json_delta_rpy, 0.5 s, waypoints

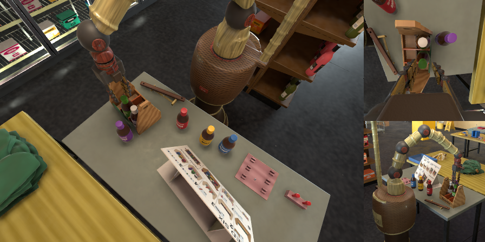R 600 -208 215, -1 0 -100, 100 -8 -1, 46. Base. Camera 795 222 812, -39 -22 -89, -60 79 6

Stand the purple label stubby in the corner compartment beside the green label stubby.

{"arm": {"position": {"x": 77.0, "y": 57.4, "z": 12.4}, "rotation": {"roll": -0.1, "pitch": 0.1, "yaw": 18.1}}, "base": {"forward": 0.0, "left": -0.1, "turn_left": 0.0}}
